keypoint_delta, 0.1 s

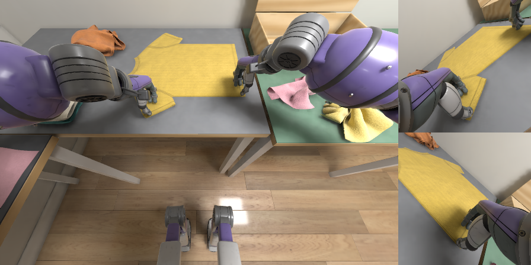R 145 339 361, 0 100 0, -27 0 96, 30, tips 15 24 124, 21 69 125, 4 69 125, -12 70 122. L -156 339 279, 0 100 0, -8 0 -100, 36, tips 14 -21 124, 21 -72 125, 4 -72 125, -12 -73 122. Base. Head 0 62. Camera 361, 0 88 47, 100 0 0

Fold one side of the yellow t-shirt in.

R500508501499501504502501495i500500500m500500500r500500500 L500508502500500496500500505t500500500i500500500m500500500r500500500 B500500500
